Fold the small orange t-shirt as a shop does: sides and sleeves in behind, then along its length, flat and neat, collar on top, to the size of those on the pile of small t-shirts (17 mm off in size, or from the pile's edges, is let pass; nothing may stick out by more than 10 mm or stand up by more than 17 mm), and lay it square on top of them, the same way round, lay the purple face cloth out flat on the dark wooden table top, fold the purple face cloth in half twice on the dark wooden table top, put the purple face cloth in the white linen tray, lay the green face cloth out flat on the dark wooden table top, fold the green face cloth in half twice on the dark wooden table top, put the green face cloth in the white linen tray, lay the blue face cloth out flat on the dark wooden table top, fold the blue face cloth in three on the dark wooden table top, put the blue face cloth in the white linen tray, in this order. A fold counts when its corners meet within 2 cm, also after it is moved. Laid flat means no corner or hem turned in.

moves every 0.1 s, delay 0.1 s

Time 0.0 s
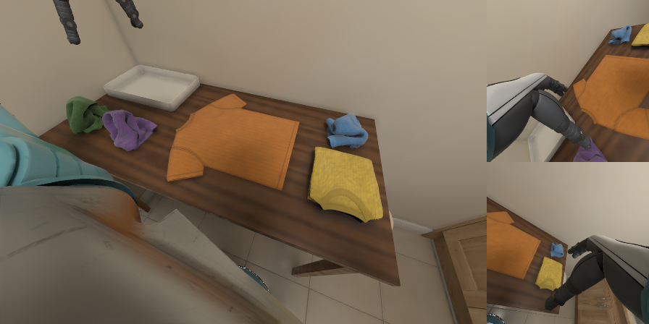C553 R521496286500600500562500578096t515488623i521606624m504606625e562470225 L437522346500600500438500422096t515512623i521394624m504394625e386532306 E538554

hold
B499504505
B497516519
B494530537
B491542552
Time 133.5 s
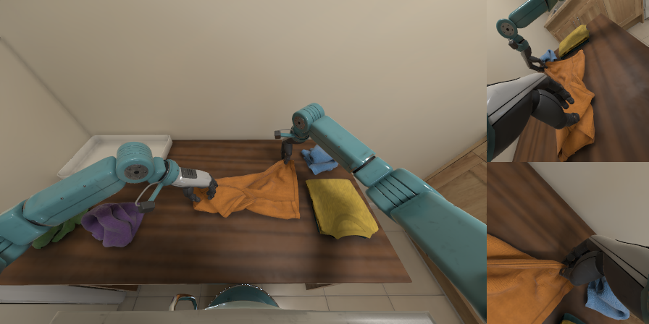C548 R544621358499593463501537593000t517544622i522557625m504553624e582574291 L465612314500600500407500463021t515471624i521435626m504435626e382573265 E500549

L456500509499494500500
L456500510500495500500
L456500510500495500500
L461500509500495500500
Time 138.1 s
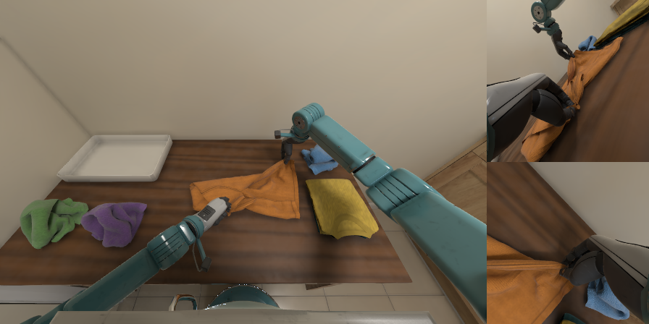C548 R544621357500593463501537593000t517544622i522557625m504553624e582574291 L485633309522591534450541424000t515457621i516444623m504446622e402603232 E500549

Lt505474487i503521491m500507498
L499501499m501508498
L499501499501500500500t504473486i502522490m501509497
L498501498502500499500t503473485i498523489m501509496
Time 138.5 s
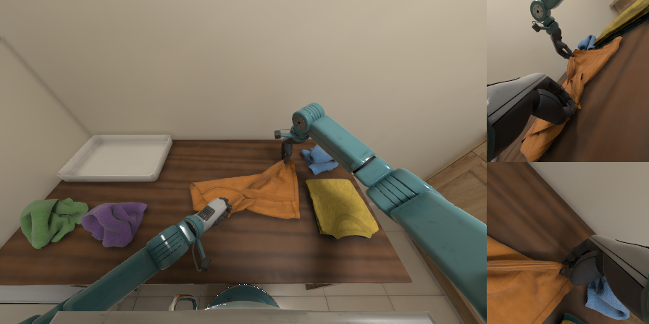C548 R544621357500593463501537593000t517544622i522557625m504553624e582574291 L484633309522591534449541424000t518456621i522444625m505447623e402603232 E500549

Lt502472485m500509496
Li498524489
L500500500i498524488
Lt503471484i498525488m501509496
Lm501509496
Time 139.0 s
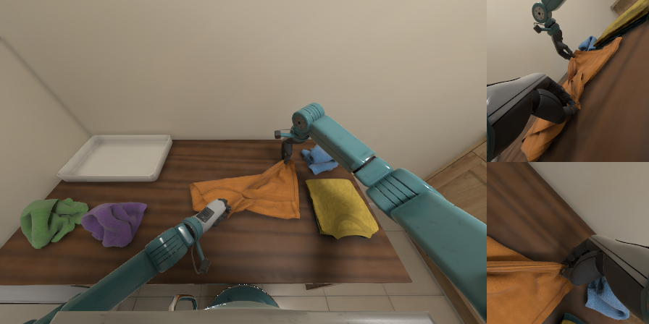C548 R544621357500593463501537593000t517544622i522557625m504553624e582574291 L484633309523591535450542424000t517456622i521445625m504448624e402603230 E500549

hold
Lt503471483i498525487m501510495
hold
Lt503471483i498526487
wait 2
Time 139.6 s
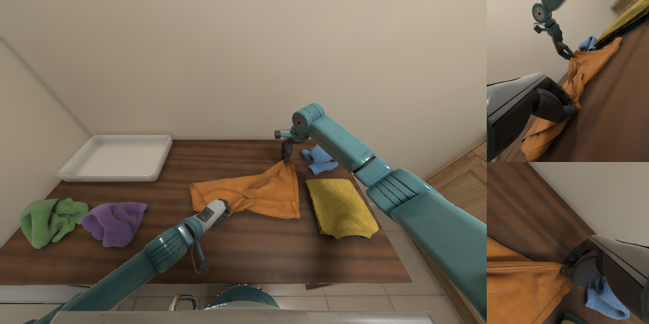C548 R544621357500593463501537593000t517544622i522557625m504553624e582574291 L484633309523591535450542424000t519455622i521445626m506450623e402603230 E500549

hold
L500498500
L500495501
L500491501
L500489501
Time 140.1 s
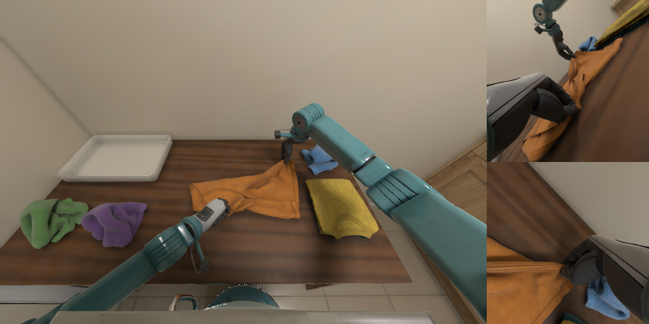C548 R544621357500593463501537593000t517544622i522557625m504553624e582574291 L484631309523591535450542424000t520455622i521445626m506451623e402603231 E500549

L500489501
L500488501
L500488502
L500488502
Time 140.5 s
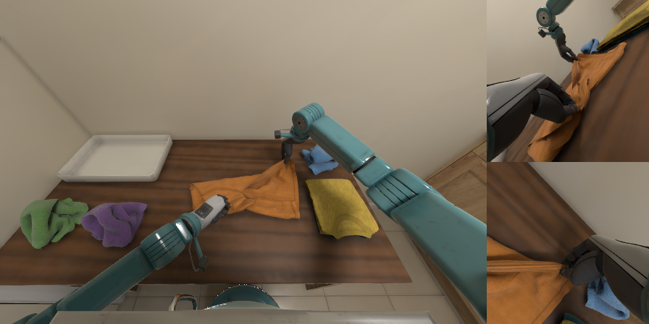C548 R544621357500593463501537593000t517544622i522557625m504553624e582574291 L484627309523591535450542424000t520455622i521445626m506451623e401602233 E500549

L500490501
L500493500
hold
hold
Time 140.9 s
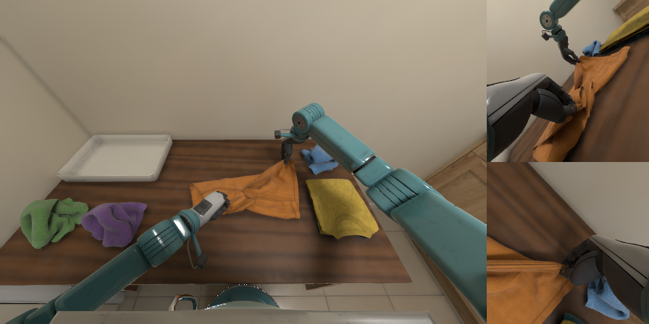C548 R544621357500593463501537593000t517544622i522557625m504553624e582574291 L484623310523591535450542424000t520455622i521445626m506451623e401602234 E500549

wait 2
R499500499 L499495504
R499500498 L498489508499498500500
R499500498 L496482514498497501500
R499500497 L495479517497496501500
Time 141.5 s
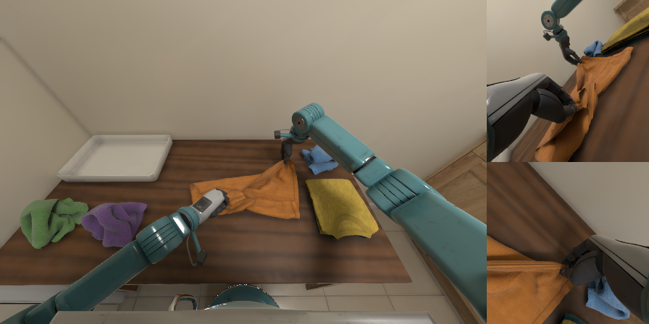C548 R544621357500593463501537593000t517544622i522557625m504553624e582574291 L484621311522591535451542424000t520455622i521445626m506451623e401602236 E500549

R499500497 L493478519497495501500e503497527
R498500497 L493479520497495502500
R498500498 L493480522498495502500
R498500499 L493482523498495501500
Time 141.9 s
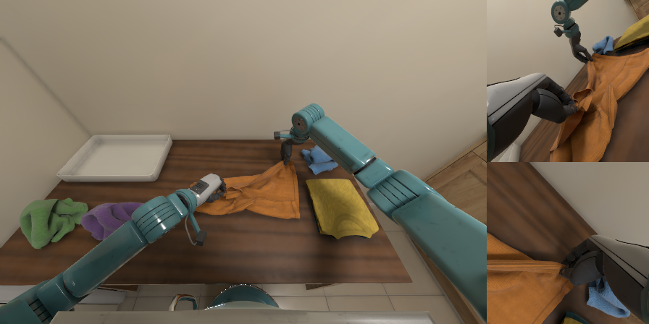C548 R543620356500593463501537593000t517544622i522557625m504553624e583574290 L481611320518593532455537419000t520455622i521445626m506451623e403601249 E500549

L493484523497495501500
R499500500 L493485524496495502500
R499500500 L492486525495494502500
R499500500 L492486526494493502500
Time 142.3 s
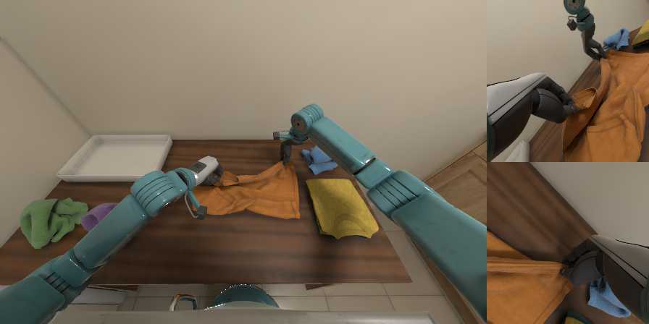C548 R543620356500593463501537593000t517544622i522557625m504553624e582574290 L478604330513595529461532414000t520455622i521445626m506451623e407598260 E500549

R498500501 L492487527494493502500
L492489528494493503500m499507496
R499500502 L492492529494493503500
L493494529494494502500
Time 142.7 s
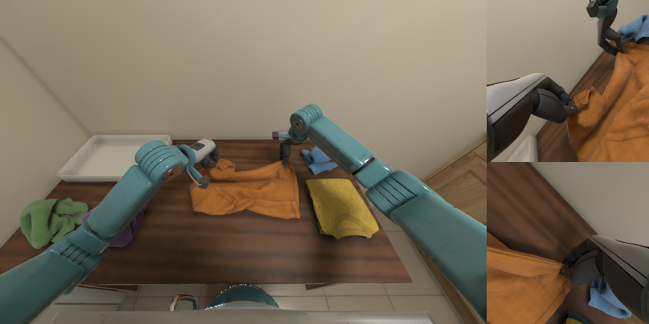C548 R542621356500593463501537593000t517544622i522557625m504553624e582574290 L475600339508597522468524408000t520455622i521445626m506451623e411595269 E500549

R499501502 L494498528496495501500t501471483
R499501502 L495502527
R499502503 L495506528500498501500
R500503504 L495509528500498500500
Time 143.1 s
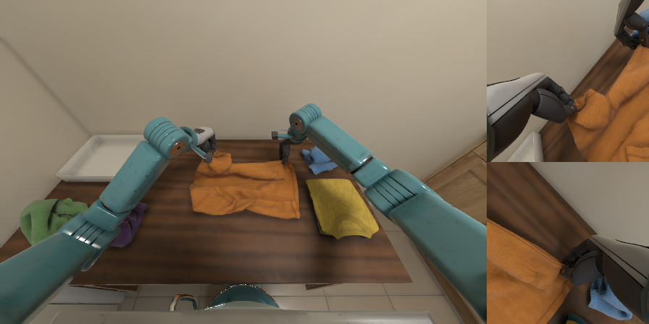C548 R542621357500593463501537593000t517544622i522557625m504553624e581574291 L472599351505598517474517405000t520455622i521445626m505453622e416591277 E500549

R500504505 L496512528501497500500
R499504505 L496514527
R499503505499500500500 L497515526501498500500
R500504505 L497515524
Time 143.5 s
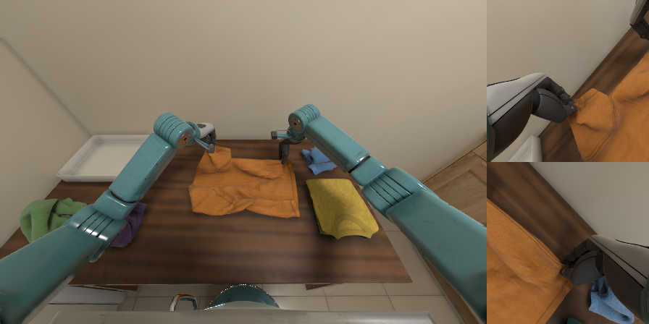C548 R541622359500593463501537593000t517544622i522557625m504553624e579573292 L470605364504598517477517404000t520455622i521445626m505453622e420589281 E500549

R500504505497500500500 L498517522503499499500
R499505504496500500500 L498518521505500499500
R499505505495500500500 L498520519506500499500
R499506505495500500500 L498522518506500499500
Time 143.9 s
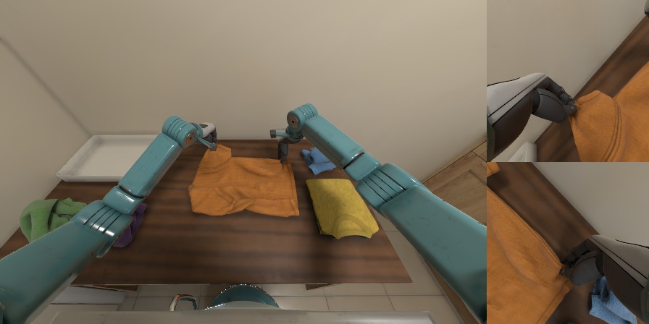C548 R541624360499591459501541591000t517544622i522557625m504553624e576572293 L470611372505598520478521405000t520455622i521445626m505453622e422589282 E500549

R500506505495500500500 L499524517506500499500
R500506504495500500500 L499525516505500499500
R500505503496500499500 L499521513504500499500
R500504502497500499500 L499516509503500499500
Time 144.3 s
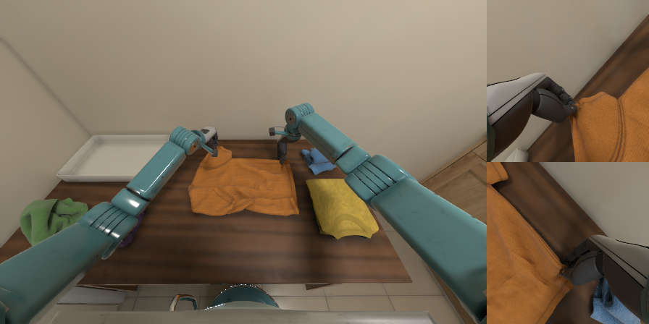C548 R541627362499587452501548587000t517544622i522557625m504553624e568568297 L469622381507596528478529407000t520455622i521445626m505453622e425590282 E500549

L500508504
L500503501501499500500
hold
hold
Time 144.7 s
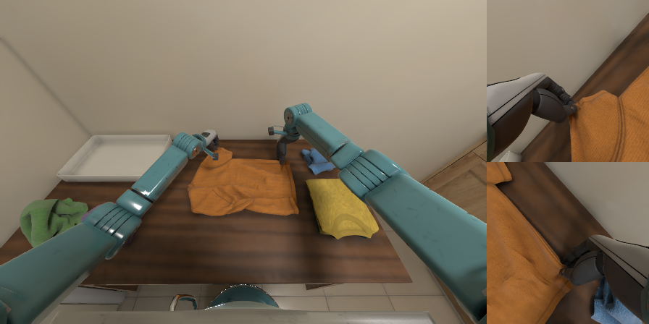C548 R541627362500587450501550587000t517544622i522557625m504553624e566567298 L469625382507595530479531407000t520455622i521445626m505453622e426591281 E500549

hold
hold
L500501497503500500500
L500502494505500499500
L499503490508500498500
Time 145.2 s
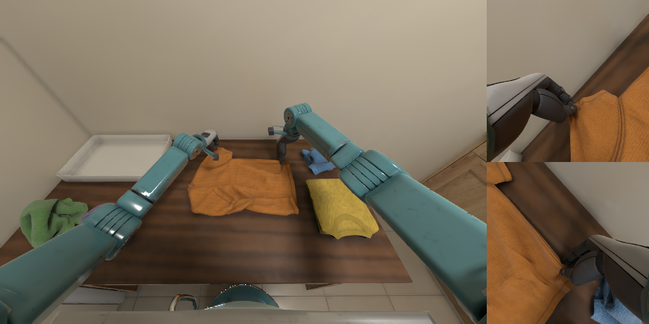C548 R541627362500587450501550587000t517544622i522557625m504553624e566567298 L469625382507595532479532408000t520455622i521445626m505453622e426591281 E500549

L499504488511500497500m500505497
L500506487511500498500t501470483
L500506488509500498500i498527486
L500506489508500498500m500505497
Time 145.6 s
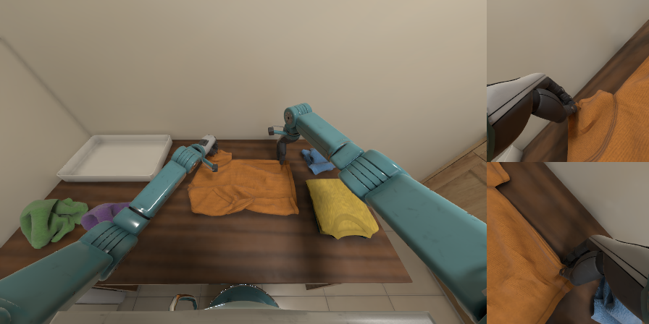C548 R541627362500587450501550587000t517544622i522557625m504553624e566567298 L469627377510589545480546414000t520455622i521445626m505454622e424599270 E500549

L500507489506500499500
L500507491505500499500
L500505494
L500503497502500500500
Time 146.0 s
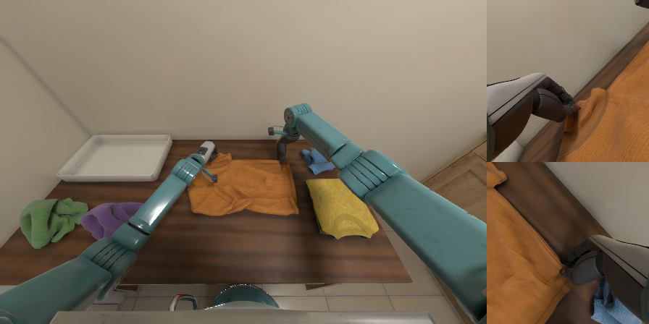C548 R541627362500587450501550587000t517544622i522557625m504553624e566567298 L469629374512584552481554418000t520455622i522445626m505454621e425603264 E500549

hold
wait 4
Lt499478488i498520490m500499500
Lt497498498i499504497m499488503
Lt495517502i500490500m499482504
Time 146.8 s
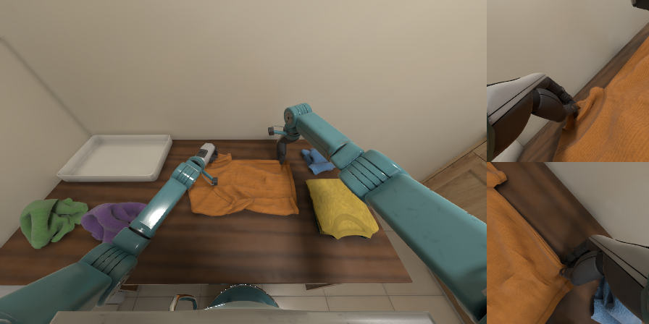C548 R541627362500587450501550587000t517544622i522557625m504553624e566567298 L469629373512584553481555418000t520454622i521444626m505455621e425603263 E500549

Lt495522503i500487500m499477505
Lt496522502i500487500m500483502
Lt499510501i500494500m500492501
Lt500504500i500499500m500498500
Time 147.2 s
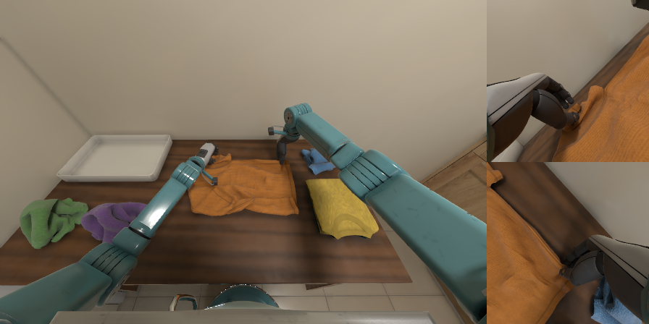C548 R541627362500587450501550587000t517544622i522557625m504553624e566567298 L469629373512584553481555418029t515475624i521431625m504431625e425603263 E500549

Lm500501500
hold
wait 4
L499495496e493498499
L499488492499500500500
